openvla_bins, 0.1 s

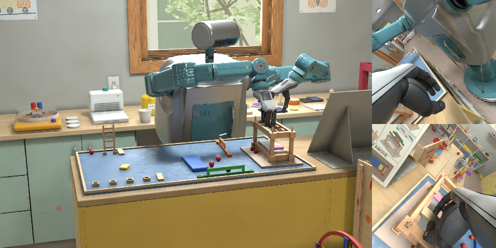R 305 10 1954, -2 91 42, 22 41 -88, 7, tips 18 31 107, 18 61 108, 6 45 63. L 393 -59 2194, 1 97 24, 99 -5 16, 22, tips 15 -28 124, 23 -65 125, 6 -65 125. Base. Camera 591, -1 -97 -24

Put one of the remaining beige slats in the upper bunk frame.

128 128 128 128 128 128 0 128 126 129 127 131 130 128 128 128 128 128 128 128 128 128 59 128 128 128 128 128 128 128 128 128 128 128 128
